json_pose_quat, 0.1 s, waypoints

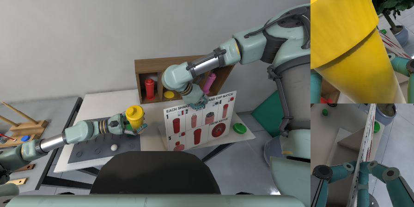R 445 -230 1060, 11 -70 -70, -99 -15 0, 0, tips 0 -13 145, 5 0 145, -4 4 145. L 376 61 1028, 29 -95 -8, -96 -29 -3, 43, tips 0 34 146, 22 -14 145, -23 -16 145. Base. Head 0 48. Camera 105 2 1443, 67 0 -75, 0 -100 0
{"right": {"position": [0.445, -0.230, 1.060], "rotation": [0.251, 0.699, -0.602, 0.292], "gripper": 0.000, "thumb": [0.000, -0.013, 0.145], "index": [0.005, 0.000, 0.145], "middle": [-0.004, 0.004, 0.145]}, "left": {"position": [0.376, 0.061, 1.028], "rotation": [0.396, 0.585, -0.446, 0.549], "gripper": 0.043, "thumb": [0.000, 0.034, 0.146], "index": [0.022, -0.014, 0.145], "middle": [-0.023, -0.016, 0.145]}, "base": [0.000, 0.000, 0.000], "head": [0.000, 0.838]}

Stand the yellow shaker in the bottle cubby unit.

{"right": {"position": [0.461, -0.228, 1.051], "rotation": [0.249, 0.700, -0.601, 0.295], "gripper": 0.015, "thumb": [0.000, 0.005, 0.135], "index": [-0.019, -0.011, 0.125], "middle": [0.018, -0.010, 0.126]}, "left": {"position": [0.376, 0.062, 1.027], "gripper": 0.029, "thumb": [0.000, 0.024, 0.144], "index": [0.023, -0.008, 0.144], "middle": [-0.021, -0.009, 0.143]}, "head": [0.002, 0.838]}
